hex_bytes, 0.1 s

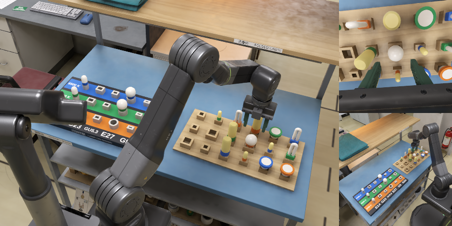R 327 999 928, 0 100 0, 91 0 -40, 59. Base. Camera 1997, 1 71 70, 100 -1 0

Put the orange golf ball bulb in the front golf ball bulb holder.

7FE80284680080080076F800800800
